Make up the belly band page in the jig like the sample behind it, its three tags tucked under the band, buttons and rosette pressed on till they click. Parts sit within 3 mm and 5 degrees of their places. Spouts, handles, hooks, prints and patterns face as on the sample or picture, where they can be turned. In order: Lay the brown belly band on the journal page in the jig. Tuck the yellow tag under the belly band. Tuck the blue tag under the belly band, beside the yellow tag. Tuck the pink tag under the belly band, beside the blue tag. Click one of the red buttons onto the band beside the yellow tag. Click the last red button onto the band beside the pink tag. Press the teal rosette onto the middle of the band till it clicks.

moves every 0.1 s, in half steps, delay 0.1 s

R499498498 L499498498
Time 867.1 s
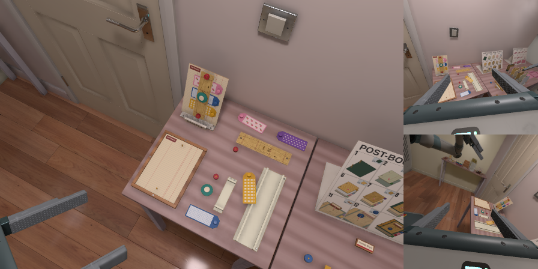C563 R552656216426539555548473583128e598699130 L459627274575541552565470430128e347650266

B503502498
B510508493
B520515486
B530523480
B538529474
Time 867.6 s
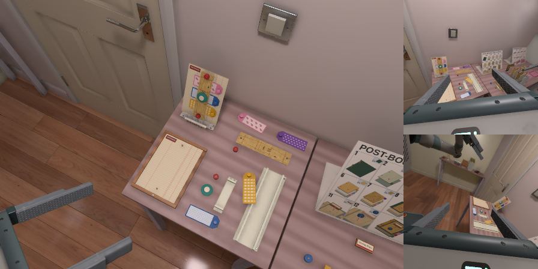C563 R553656220428538558551473581128e595699133 L462626281577541550563470428128e350650278

B545534469
B550537466
B553539464
L498498497 B553539464
B552537465
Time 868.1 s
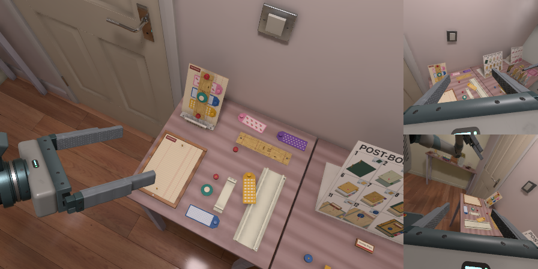C563 R555656239436539566561473575128e586699146 L472627311582541539553470421128e361650321

B548535467
B543532470
B535527475
B526520482
B516512489
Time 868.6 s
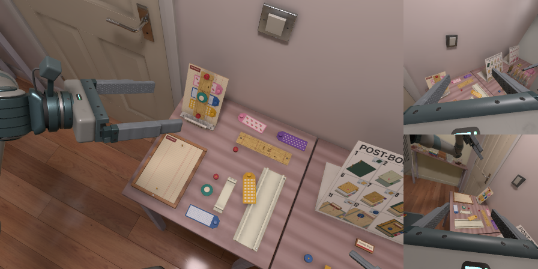C563 R558656253443539572568474568128e580699157 L483627333586541531545469416128e373650354

B507505495
hold
hold
hold
hold
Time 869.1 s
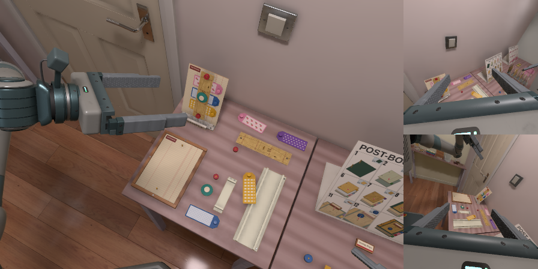C563 R559656253443538573569473567128e579699158 L484626333586541530544470415128e374650356

hold
hold
hold
hold
hold
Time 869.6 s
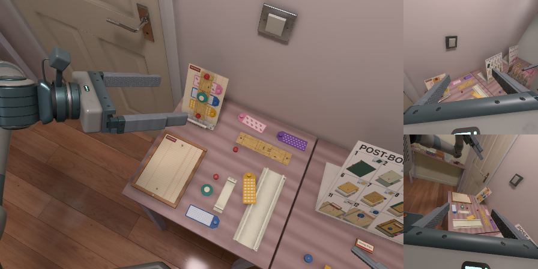C563 R559656254443539573569473567128e579699158 L484626334586541530544470416128e374650356

L500500497500502500500
L503500491497504500500
L505502483494508500500
L510502476490512499500e497500497
L512502470487514499500e496500499
L514500463484518499500e496500499
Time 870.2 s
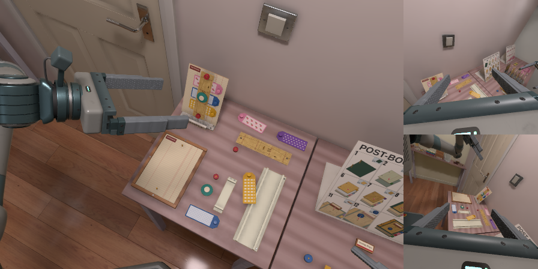C563 R559656254443539573569473567128e579699158 L486627331587542524540466415128e374650356

L516498455482522499500e500502500
L518496447477524498500e500506500
L518492442473526496500e499502499
L515484436469528495500e494506500
L513474432466530492500e496502499
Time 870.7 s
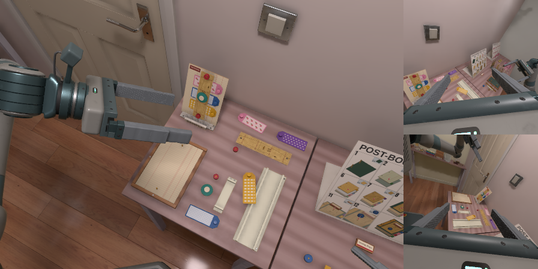C563 R559656254443539573569473567128e579699158 L490627321590543503525452416128e374650356

L512464431460532489500e496508499
L510452432456532488500e494508500
L507442432452532487500e497508500
L503434431450532485500e500506500
L500430428447534485500e506504500
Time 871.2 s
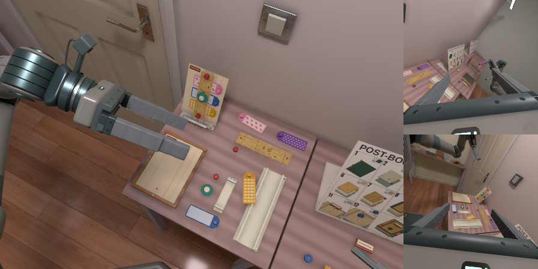C563 R559656254443539573569473567128e579699158 L492619308590533473505429429128e373650356

L498428428443534487500e507506501
L496422435439532488500e511510503
L496416446436528488500e514508503
L498408465432524490500e517510503
L503404486428520491500e518504501
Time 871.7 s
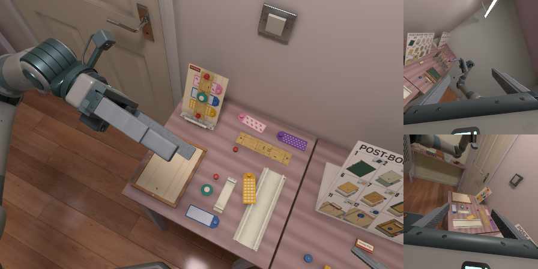C563 R559656254443539573569473567128e579699158 L493601292581503441483406472128e375651356

L511402511424516493500e517506503
L520406536422510494500e517506503
L529416562421504498500e517510503
L541428584419498503500e520508503
L551448605418492510500e517510503
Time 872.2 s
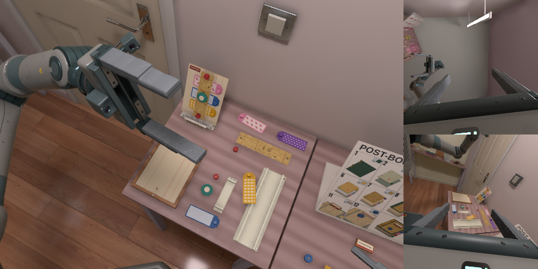C563 R559656254443539573569473567128e579699158 L497582298575465444479407529128e379651357

L563472622417486514500e517508503
L570498635418482521500e518506501
L578530640420478525500e517508503
L594566636424474532500e534508502
L613606613435470538500e555516503
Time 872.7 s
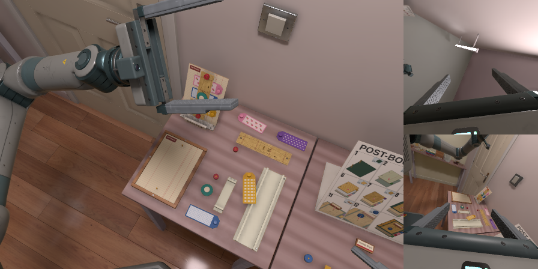C563 R559656254444539573569473567128e579699158 L512579325585452479483437575128e383653357

L621632568458470543500e578524503
L624656531474472550500e592526500
L619672510481474557500e600528497
L606682508483478561500e600530491
L588688519481478563500e595540486
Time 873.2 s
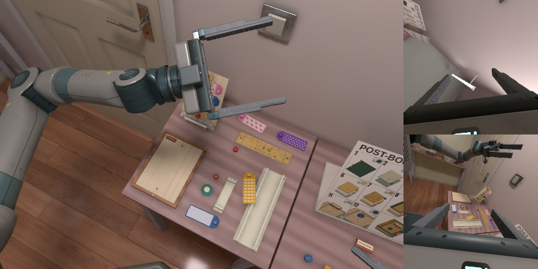C563 R559656254443539573569473567128e579699158 L538610338598482509483454587128e401659357

L570690526478480565500e586540483
L550692520480484567500e582540479
L534690505480490567500e575538478
L517686486481496568500e570538476
L502676469483502567500e568536474
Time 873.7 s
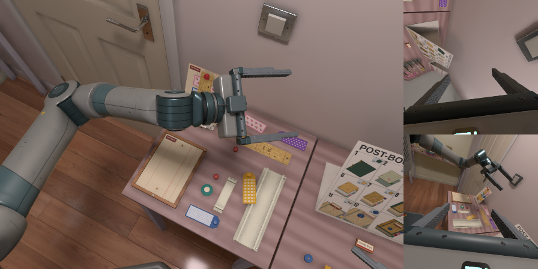C563 R559656254443539573569473567128e579699158 L552652341593531520493462592128e418668353

L491662455484506565500e566534472
L479646444485512561500e562532471
L472630437487514557500e559530471
L465616433487518554500e553530471
L461600434488520550500e549526472
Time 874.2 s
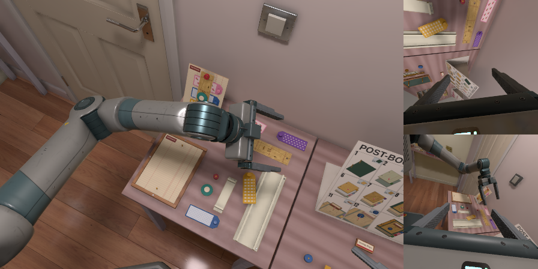C563 R559656254443539573569473567128e579699158 L549686331570571508515474596128e430676347

L458584434488522544500e542524474
L459570438489520540500e538520475
L461556443489520534500e534518477
L464544448491518530500e531516480
L467536457492518526500e525514483
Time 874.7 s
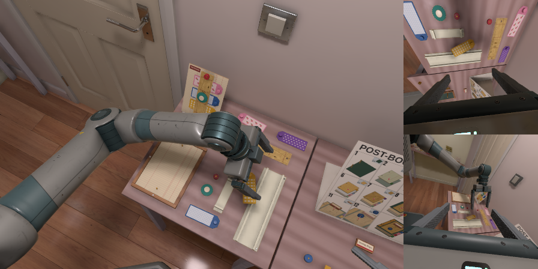C563 R559656254443539573569473567128e579699158 L541703317545589492535490593128e438680342

L471526464495514520500e524510484
L476518473496512516500e517506488
L481512479497508511500e513506490
L487506487
hold
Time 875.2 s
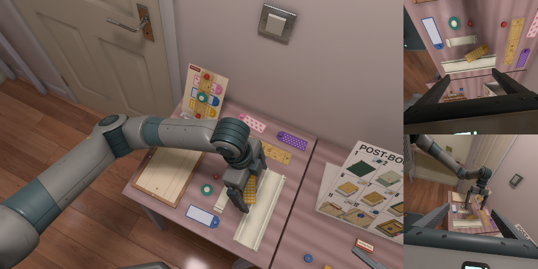C563 R559656254443539573569473567128e579699158 L536708311531594485545499589128e441682339

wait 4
L497496500
hold
hold
hold
L499498507
L506498517500502500460
L518498539500500500460
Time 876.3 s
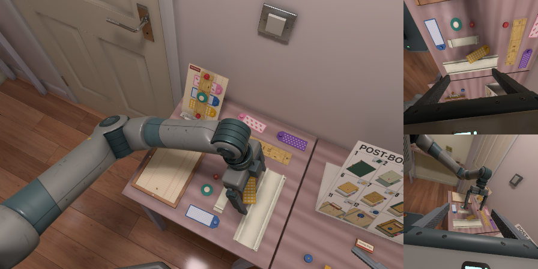C563 R559656254443539573569473567128e579699158 L536708311531594485545499589128e441682339

R497498500 L531498560499500499460
L544498584499500499472
L552498601
L560496614
L563500616
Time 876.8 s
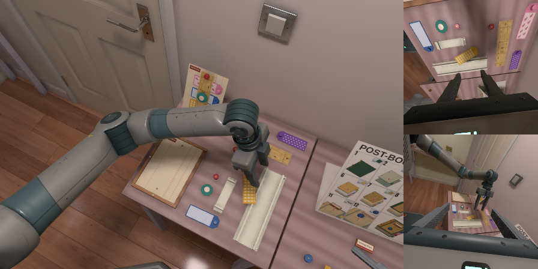C563 R559656254444539573569473567128e579699158 L545708327530594484546501589060e446675340

L560512614
L555530604
L545558588
L535582570
L522594546503500500500
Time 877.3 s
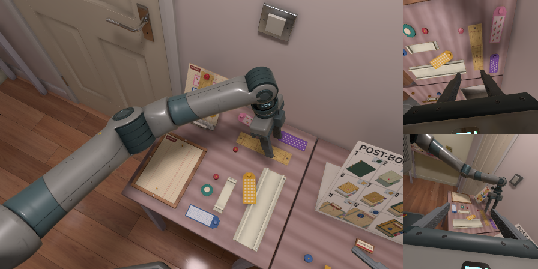C563 R559656254444539573569473567128e579699158 L557715349530594483546501589060e457668335

L512588525
L503564511
L500540503
hold
L496506499
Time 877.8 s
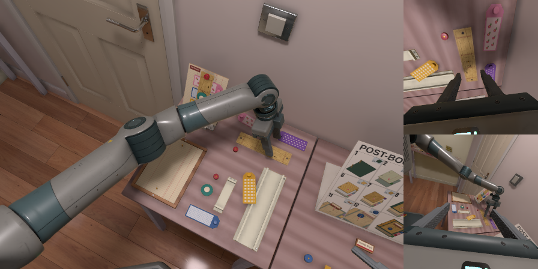C563 R559656254443539573569473567128e579699158 L560730354530594484546501589060e461671331

hold
hold
hold
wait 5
L499504496
L498510493
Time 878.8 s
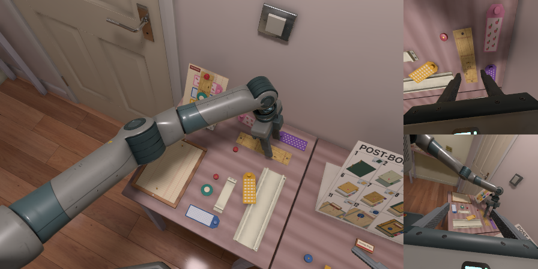C563 R559656254443539573569473567128e579699158 L560730354530594484546500589060e461671331

L500522492
L501530493
L501534496
L499530496
L497522497
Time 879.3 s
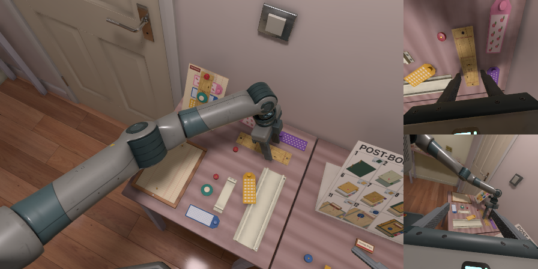C563 R559656254443539573569473567128e579699158 L560737353530594484546500589060e462674329

L497512497
hold
hold
hold
L497502500499498499482
hold
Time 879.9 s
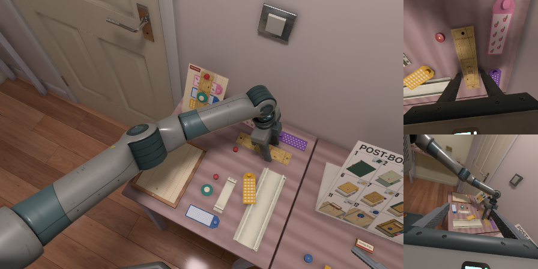C563 R559656254443539573569473567128e579699158 L560738353530594484546500589060e462675329

hold
L497502497500500500500
hold
L497502497500500500495
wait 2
L496496499
L496490499
L496474499
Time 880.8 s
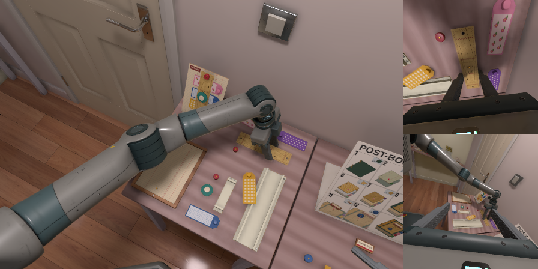C563 R559656254443539573569473567128e579699158 L560738353531594485545500589046e461675329

L493460499500496500500
L484450499500488500500
L469450498500476500500e458504532
L449458498499466499500e434520542
L433468494499460499500
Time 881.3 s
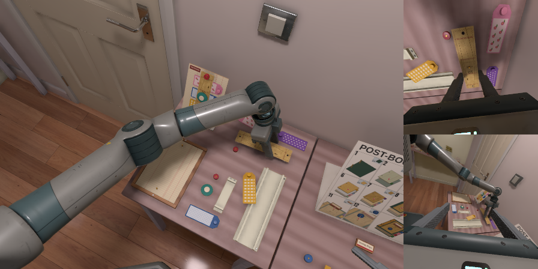C563 R559656254443538573569473567128e579699158 L558730353532594488537499593046e454676335

L418480493497456500500
L409490490497454500500
L404496490499454501500
L401498490499454501500
L401498490499454501500
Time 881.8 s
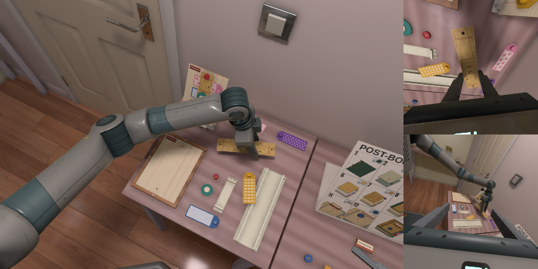C563 R559656254443538573569473567128e579699158 L540727351535594499504500600046e433686342

L399500492499452501500
L399500492500452500500
L398500490500454500500
L398500490499454501500
L395500490499454501500
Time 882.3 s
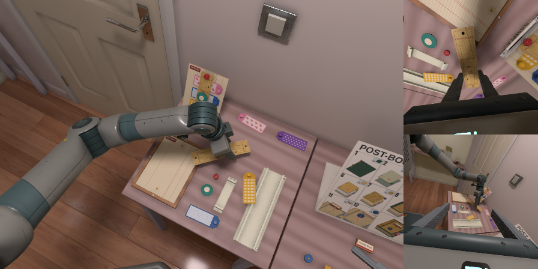C563 R559656254443538573569473567128e579699158 L519727349533594511469500595046e414693343

L395500490499452501500
L394500489499454501500
L394500489499454501500e431512500
L395500490500454500500e427490510
L398502490500452500500e425470519
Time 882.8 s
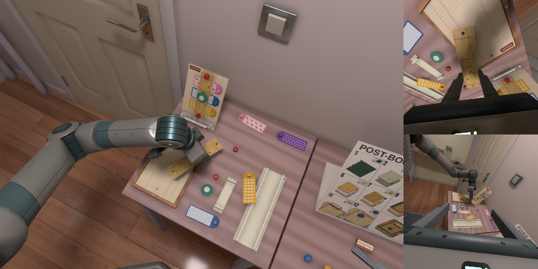C563 R559656254443538573569473567128e579699158 L496727347528594521438500579046e398697342

L405506491499452501500e431458522
L418508493499454501500e447460521
L435510495499458501500e462466516
L456510496499466501500e478478512
L473508499500474500500e490484507
